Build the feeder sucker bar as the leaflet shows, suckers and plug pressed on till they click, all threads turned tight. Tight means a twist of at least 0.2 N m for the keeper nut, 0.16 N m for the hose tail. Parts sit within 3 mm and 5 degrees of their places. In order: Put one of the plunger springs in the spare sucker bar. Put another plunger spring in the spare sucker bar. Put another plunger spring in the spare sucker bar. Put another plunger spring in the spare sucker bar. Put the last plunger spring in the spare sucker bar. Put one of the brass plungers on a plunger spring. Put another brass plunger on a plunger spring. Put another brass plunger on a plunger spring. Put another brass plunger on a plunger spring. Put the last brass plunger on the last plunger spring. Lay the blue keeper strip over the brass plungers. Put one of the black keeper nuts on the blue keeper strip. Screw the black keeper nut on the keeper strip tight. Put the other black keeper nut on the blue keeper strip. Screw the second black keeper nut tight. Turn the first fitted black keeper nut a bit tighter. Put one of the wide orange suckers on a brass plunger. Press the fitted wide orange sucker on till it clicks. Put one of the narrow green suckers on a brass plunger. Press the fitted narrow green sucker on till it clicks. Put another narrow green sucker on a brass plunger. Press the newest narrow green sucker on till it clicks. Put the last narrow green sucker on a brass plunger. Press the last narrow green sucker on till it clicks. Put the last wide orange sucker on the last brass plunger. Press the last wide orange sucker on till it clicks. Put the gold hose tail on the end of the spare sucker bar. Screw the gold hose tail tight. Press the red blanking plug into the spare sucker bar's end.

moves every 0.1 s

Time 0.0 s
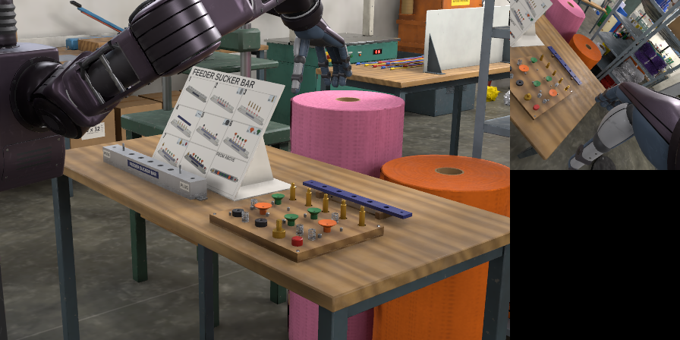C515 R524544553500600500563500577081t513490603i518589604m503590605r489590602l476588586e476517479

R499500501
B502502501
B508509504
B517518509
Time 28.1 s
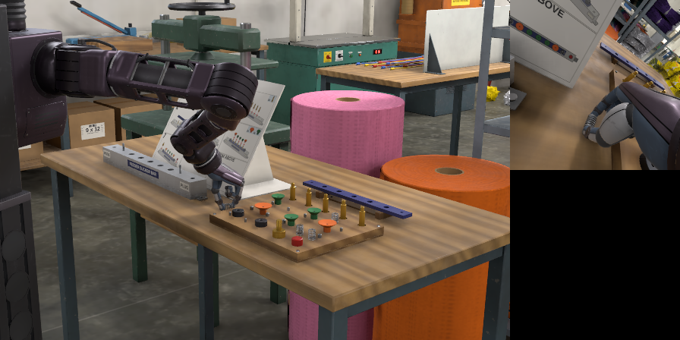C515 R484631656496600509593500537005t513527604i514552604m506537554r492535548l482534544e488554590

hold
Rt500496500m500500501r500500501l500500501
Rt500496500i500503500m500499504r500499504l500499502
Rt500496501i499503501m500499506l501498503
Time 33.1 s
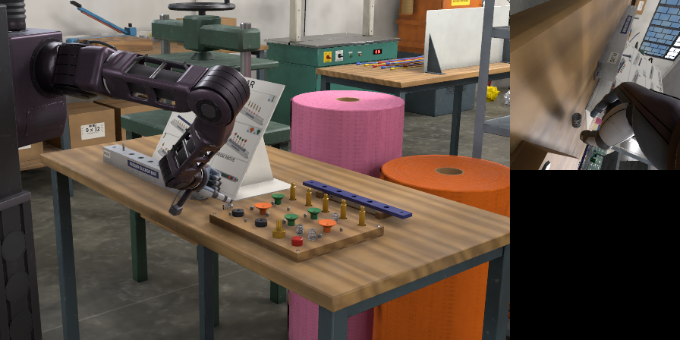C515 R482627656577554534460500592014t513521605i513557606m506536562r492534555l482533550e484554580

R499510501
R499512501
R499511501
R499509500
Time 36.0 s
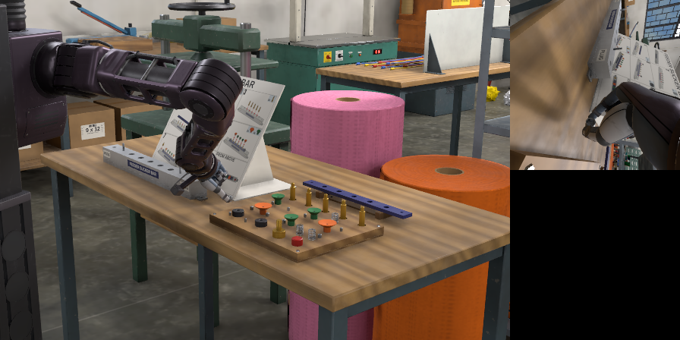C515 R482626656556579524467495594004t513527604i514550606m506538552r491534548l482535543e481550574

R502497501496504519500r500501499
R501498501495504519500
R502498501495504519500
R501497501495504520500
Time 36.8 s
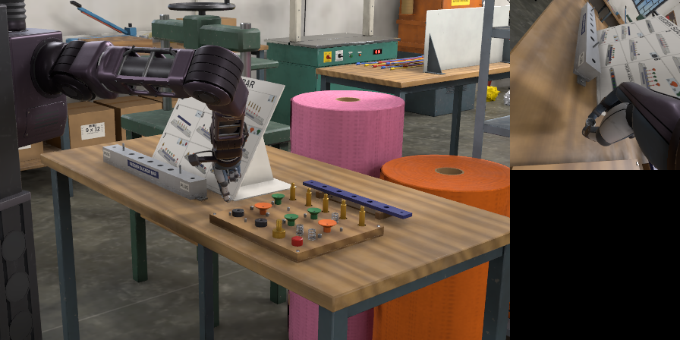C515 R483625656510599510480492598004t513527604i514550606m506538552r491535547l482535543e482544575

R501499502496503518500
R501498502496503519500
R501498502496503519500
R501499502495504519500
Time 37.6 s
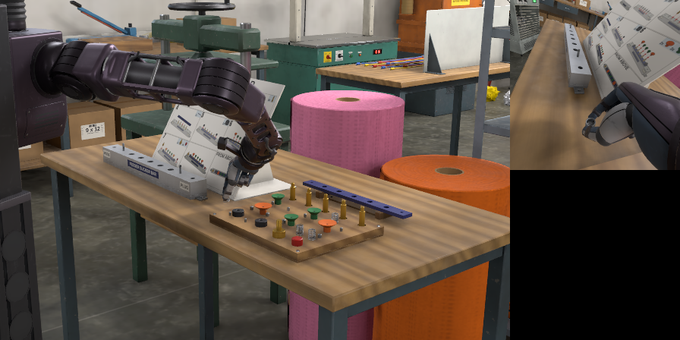C515 R484624656459591500493497600004t513527604i514550606m506538552r491535547l482535543e485550581

R503504501496503516500
R504508502497502512500
R503507501498501506500t503510497r500501499
R501504501
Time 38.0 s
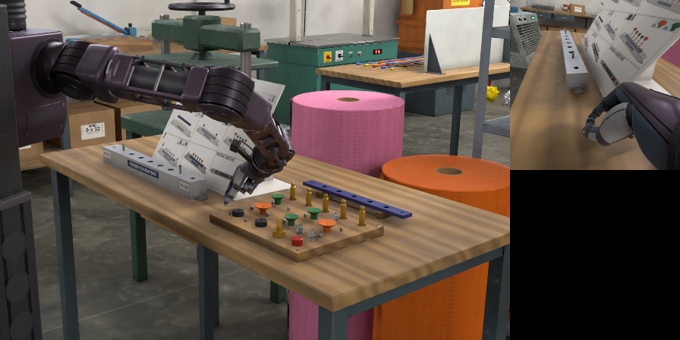C515 R485627657446584498496500600004t514527604i514550606m506538552r492535547l482535543e486555585

hold
R499500500500500500500
hold
hold
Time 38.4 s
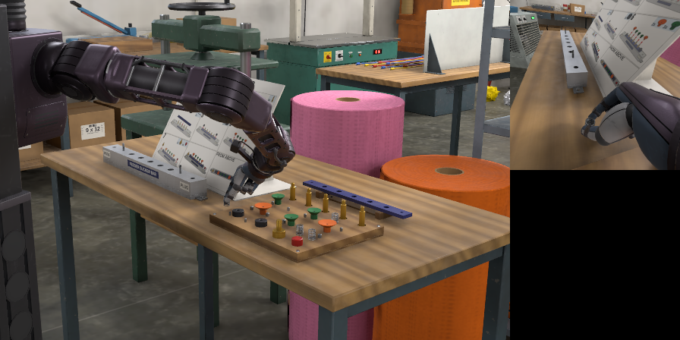C515 R485627657446584498496500600004t515527604i514550606m506538552r492536547l482535543e486555585

R499501501503500498500t500510497
R498503500505500497500
R499505500
R499506500
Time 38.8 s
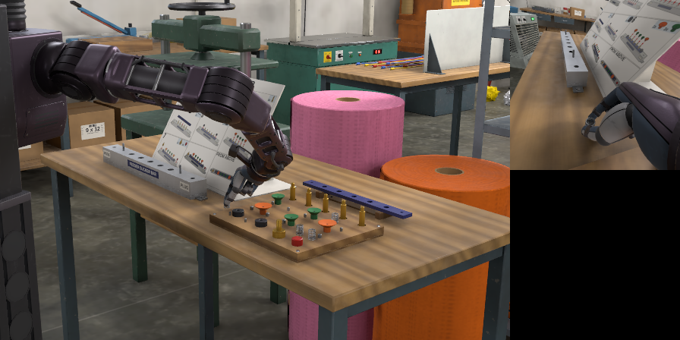C515 R485628657448586502496496600004t514527604i514550606m506538552r492536547l482535543e486555585

R499505501
R499504500
hold
hold
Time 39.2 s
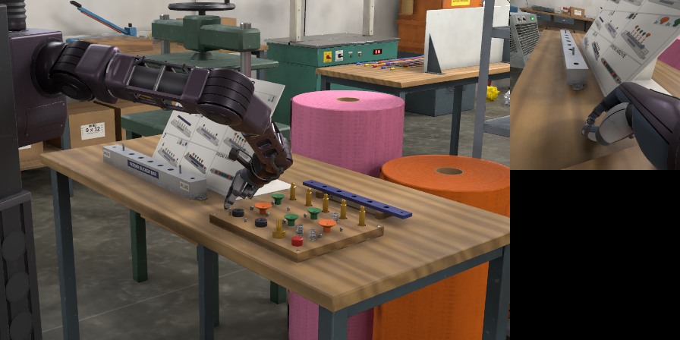C515 R485630657448585502496496600004t514527604i514550606m506538552r492536547l482535543e486556585

R499500501
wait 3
Rt500508498i501492497
Rt500503499i500497499
Rt500499500i500501500
Rt500497500i500503500
Rt500495500i500505500
Rt499493500i499508500m500499504r500500503l500500502
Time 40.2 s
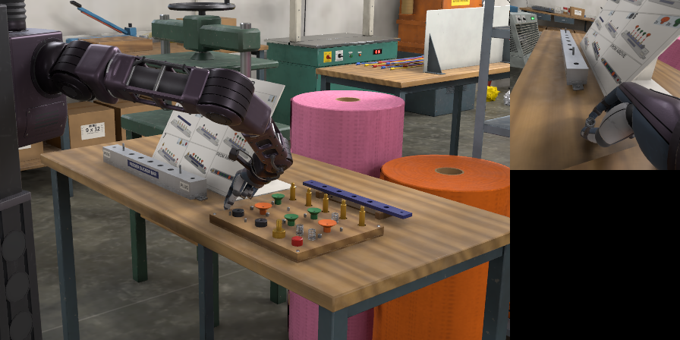C515 R485630657448586502496496600008t514524605i514553606m506538552r492536547l482535543e486556585

Rt499496500i499506500m500498506r500499503l500499503
Rt499499500i499503500m500499507r500498506l500499505
Rm500500505r500499503l500499504
Rm500500502
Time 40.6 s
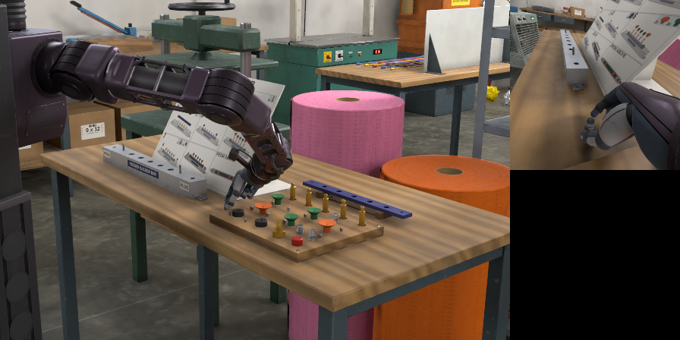C515 R485630657448586502496496600014t513521605i513558606m506536559r492534552l482533548e486556585

R499498500m500500502r500500502l501499502
R499492500l500500501
R499485500m499500502
R499481500r500500502l500500501
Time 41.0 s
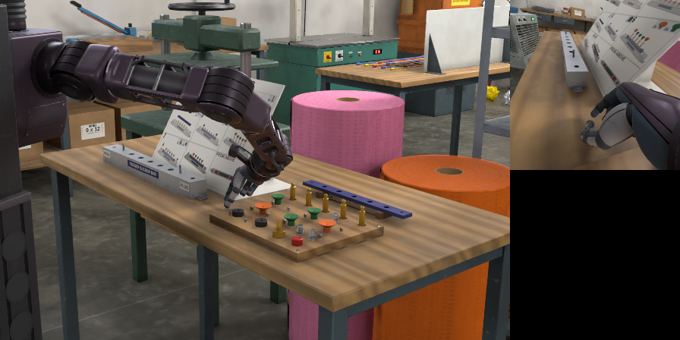C515 R484628657448585502496496600014t513521605i513558606m506536561r492534554l482533549e486554584

R500482500
R500489501
hold
hold
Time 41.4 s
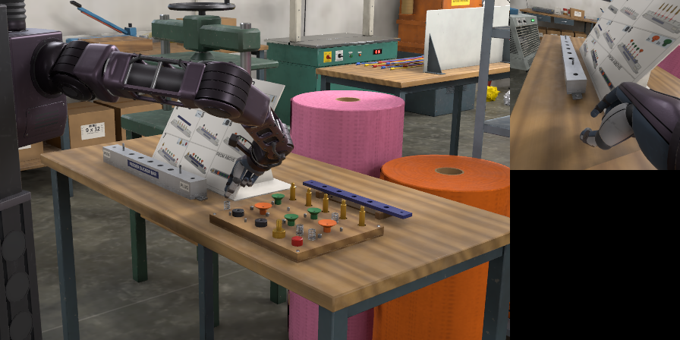C515 R485622657448586502496496600014t513521605i513558606m505536562r492534555l482533550e485552583

hold
R499498500
R499497500
hold
hold
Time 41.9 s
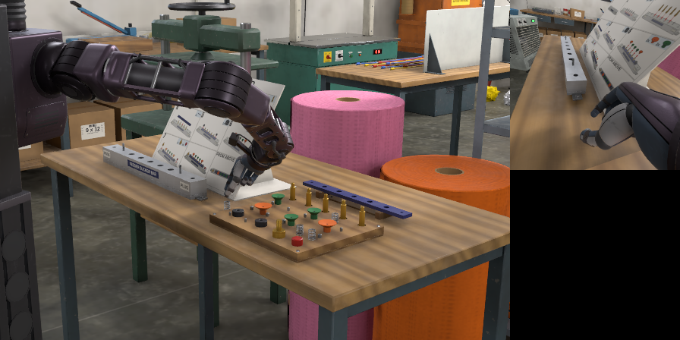C515 R485622657448586502496496600014t513521605i513558606m505536562r492534555l482533550e485552583

hold
Rt500499500i500501500m500501501
Rt500493501i501509501m500501510
Rt500482501i501519501m499512529
Rt500474499i504524499m499531539
Rt500475498i504520498m499549532
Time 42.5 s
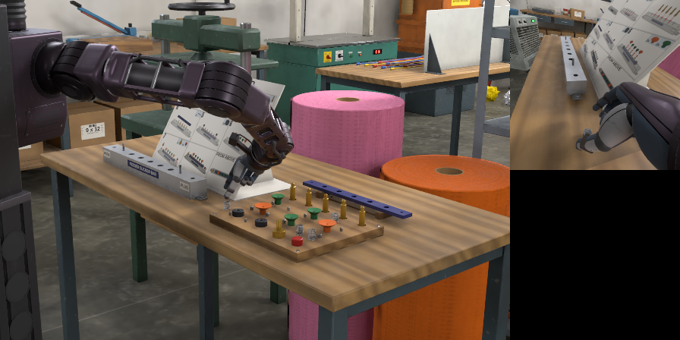C515 R485622657448586502496496600043t513505606i514576607m504546590r492534555l482533550e485552583

Ri506513497m501540514
Rm502526502
hold
hold
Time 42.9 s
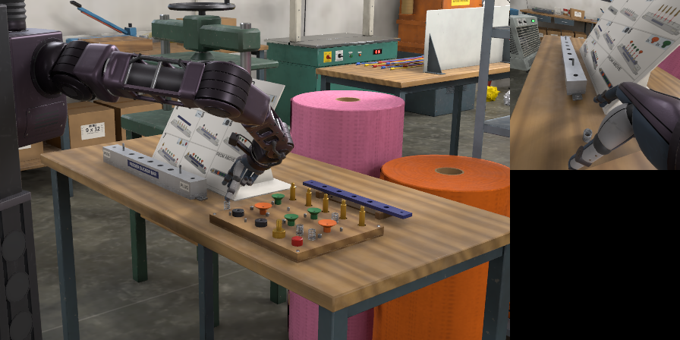C515 R485622657448586502496496600081t513489603i520586605m505588605r492534555l482533550e485552583

Rt500506501i500499500m500495500
Rt500517501i500490500m500487500
Rt500516501m500487500
Rt500513500m500487500
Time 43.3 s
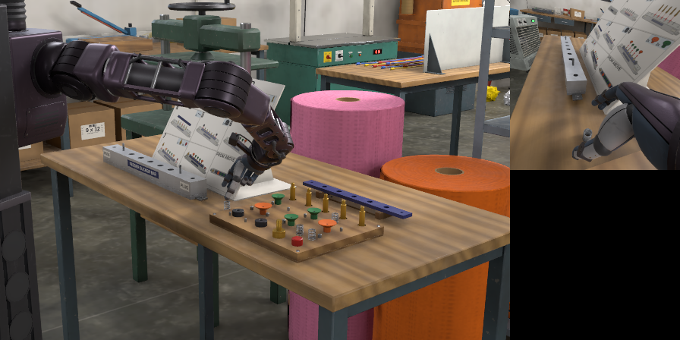C515 R485622657448586502496496600062t513503605i519577606m505578605r492534555l482533550e485552583

Rt500513500i500493499m500488500
Rt500514500i500490499m500488500
Rt500513500i500489500m500488500
Rt500504500i500488500m500490500
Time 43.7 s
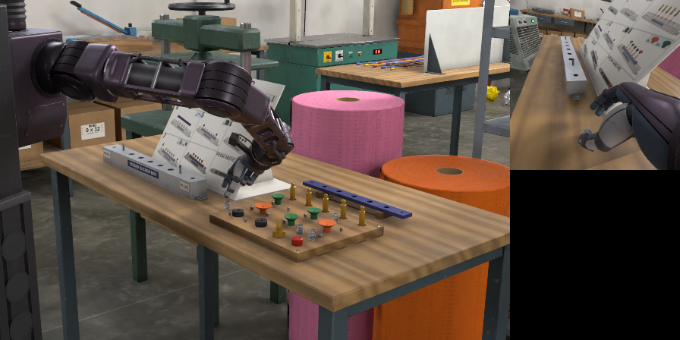C515 R485622657448586502496496600035t513518605i520567605m505564605r492534555l482533550e485552583

Rt500503500i500493500m500495500
Rt500502500i500495500m500497500
Rt500502500i500499500m500499500
Rt501506498i500497499m500496499r500500498l501500498
Rt500501500i500499500m500499500r500499500l501500500
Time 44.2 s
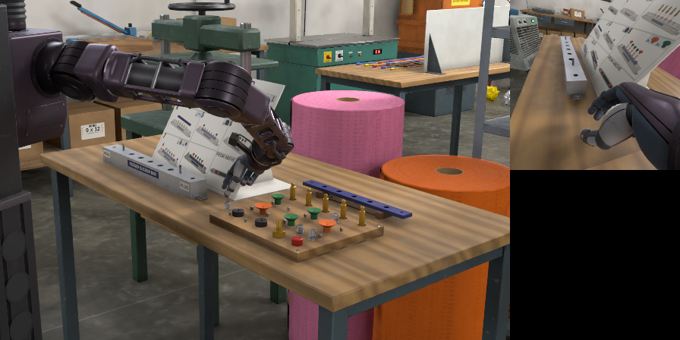C515 R485622657448586502496496600021t513523604i520558605m505556605r492534554l482533549e485552583

Rt500505499i500497500m500498500r500500499l500500499
Rt500499500i500501500m500501500r500500501l500500501
Rt500498500i500499500m500501500
Rt500497501
hold
R498499501500500498500
R497497500500500494500
